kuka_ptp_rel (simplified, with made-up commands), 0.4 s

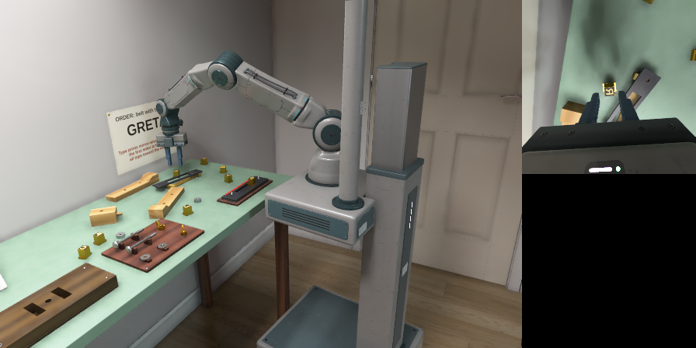R joints -28 55 -29 71 27 60 56, 681 140 63, 0 0 -100, -85 -52 0, 32. Torso joints 491. Base. Camera -496 1050 545, 59 -73 -35, -79 -62 -4

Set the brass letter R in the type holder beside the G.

PTP_REL {A1 0.39, A2 2.01, A3 0.84, A4 0.45, A5 0.64, A6 -2.47, A7 -0.43}
